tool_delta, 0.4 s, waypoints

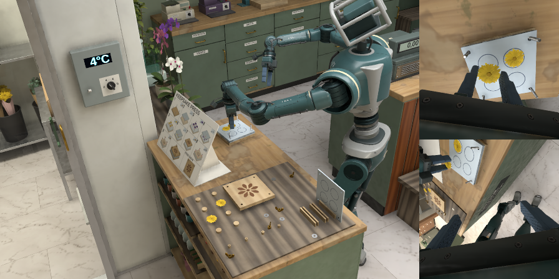R 216 964 2029, -18 82 -55, 30 57 76, 110. L 16 1087 1828, 0 100 0, -7 0 100, 39. Base. Camera 2034, -5 54 84, 100 9 0

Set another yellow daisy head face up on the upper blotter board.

R500500500 L501500542500500500515 B500500500
